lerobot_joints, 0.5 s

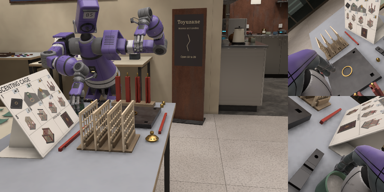R joints 114 -6 -95 66 46 -72 78, 601 157 31, 0 0 -100, 100 7 0, 53, tips 15 12 125, 24 79 126, 6 81 126, -10 41 66. L joints -26 81 107 114 95 -98 16, 368 440 325, 0 0 -100, -100 0 0, 96, tips 15 12 123, 21 -106 124, 4 -106 125, -13 -107 122. Torso joints 312. Base. Camera 1981 867 481, -94 -24 -25, -24 97 -2
{"right_j1.pos": 114.3, "right_j2.pos": -6.3, "right_j3.pos": -94.6, "right_j4.pos": 66.2, "right_j5.pos": 46.1, "right_j6.pos": -72.0, "right_j7.pos": 77.6, "right_grip.pos": 55, "right_thumb_x.pos": 15.2, "right_thumb_y.pos": 12.2, "right_thumb_z.pos": 124.7, "right_index_x.pos": 23.7, "right_index_y.pos": 78.8, "right_index_z.pos": 125.8, "right_middle_x.pos": 6.0, "right_middle_y.pos": 81.0, "right_middle_z.pos": 125.5, "right_ring_x.pos": -10.1, "right_ring_y.pos": 40.6, "right_ring_z.pos": 66.3, "left_j1.pos": -26.4, "left_j2.pos": 81.4, "left_j3.pos": 106.8, "left_j4.pos": 114.1, "left_j5.pos": 95.0, "left_j6.pos": -98.3, "left_j7.pos": 16.0, "left_grip.pos": 100, "left_thumb_x.pos": 15.0, "left_thumb_y.pos": 12.0, "left_thumb_z.pos": 123.1, "left_index_x.pos": 21.1, "left_index_y.pos": -105.7, "left_index_z.pos": 124.2, "left_middle_x.pos": 4.0, "left_middle_y.pos": -106.2, "left_middle_z.pos": 125.3, "left_ring_x.pos": -12.6, "left_ring_y.pos": -106.9, "left_ring_z.pos": 121.5, "t1.pos": 312.4, "forward.pos": 0.0, "left.pos": 0.0, "turn_left.pos": 0.0}

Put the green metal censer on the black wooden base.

{"right_j1.pos": 119.3, "right_j2.pos": -5.5, "right_j3.pos": -89.6, "right_j4.pos": 69.0, "right_j5.pos": 49.7, "right_j6.pos": -77.7, "right_j7.pos": 74.8, "right_grip.pos": 35, "right_thumb_x.pos": 16.2, "right_thumb_y.pos": 31.2, "right_thumb_z.pos": 121.6, "right_index_x.pos": 22.6, "right_index_y.pos": 68.6, "right_index_z.pos": 124.1, "right_middle_x.pos": 6.0, "right_middle_y.pos": 71.5, "right_middle_z.pos": 123.3, "right_ring_x.pos": -10.1, "right_ring_y.pos": 40.6, "right_ring_z.pos": 61.4, "left_j1.pos": -26.4, "left_j2.pos": 81.4, "left_j3.pos": 106.8, "left_j4.pos": 114.1, "left_j5.pos": 95.0, "left_j6.pos": -98.3, "left_j7.pos": 16.0, "left_grip.pos": 100, "left_thumb_x.pos": 15.0, "left_thumb_y.pos": 12.0, "left_thumb_z.pos": 123.1, "left_index_x.pos": 21.1, "left_index_y.pos": -105.7, "left_index_z.pos": 124.2, "left_middle_x.pos": 4.0, "left_middle_y.pos": -106.2, "left_middle_z.pos": 125.3, "left_ring_x.pos": -12.6, "left_ring_y.pos": -106.9, "left_ring_z.pos": 121.5, "t1.pos": 312.4, "forward.pos": 0.0, "left.pos": 0.0, "turn_left.pos": 0.0}
